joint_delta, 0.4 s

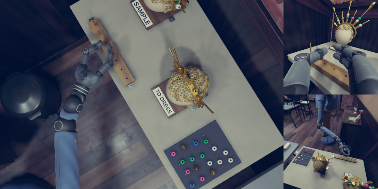R joints 7 25 -12 82 34 -12 112, 905 -590 93, 88 -47 -2, -47 -88 4, 17, tips 0 -21 177, 15 19 179, -15 19 178. Torso joints 786. Base. Camera 574 -757 1520, 9 1 -100, -2 -100 -1

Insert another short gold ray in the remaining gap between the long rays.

R542491484421435572548501t500500500i500501500m500500500 B500500500
